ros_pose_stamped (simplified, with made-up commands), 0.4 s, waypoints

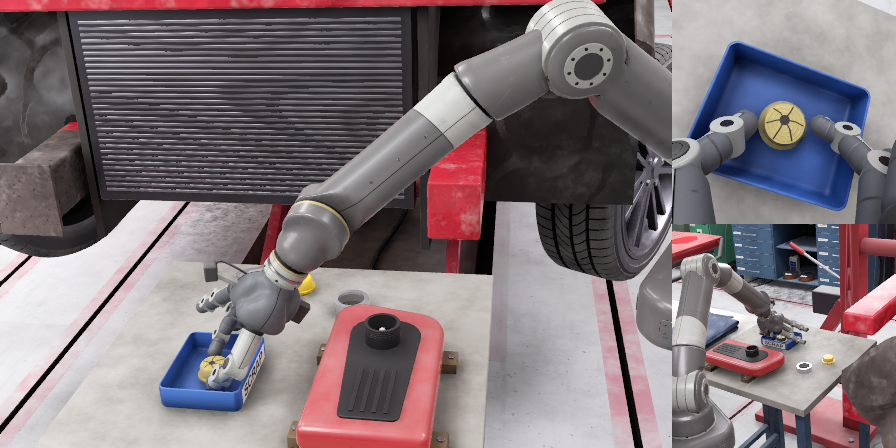R 662 498 33, 51 31 -80, 63 -77 11, 50, tips 0 -37 175, 30 114 166, 0 36 178, -30 110 169. Camera -127 1284 761, 53 -74 -43, -83 -56 -5
pose: {position: {x: 0.6615, y: 0.4980, z: 0.0332}, orientation: {x: -0.888, y: -0.336, z: -0.309, w: 0.058}}
gripper: {position: 0.0500}
thumb: {thumb_x: 0.0000, thumb_y: -0.0374, thumb_z: 0.1754}
index: {index_x: 0.0303, index_y: 0.1143, index_z: 0.1658}
middle: {middle_x: 0.0000, middle_y: 0.0359, middle_z: 0.1777}
ring: {ring_x: -0.0303, ring_y: 0.1104, ring_z: 0.1686}

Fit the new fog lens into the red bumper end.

pose: {position: {x: 0.6616, y: 0.4983, z: 0.0440}, orientation: {x: -0.888, y: -0.336, z: -0.309, w: 0.057}}
gripper: {position: 0.0512}
thumb: {thumb_x: 0.0000, thumb_y: -0.0381, thumb_z: 0.1753}
index: {index_x: 0.0303, index_y: 0.1215, index_z: 0.1602}
middle: {middle_x: 0.0000, middle_y: 0.0361, middle_z: 0.1771}
ring: {ring_x: -0.0303, ring_y: 0.1204, ring_z: 0.1609}
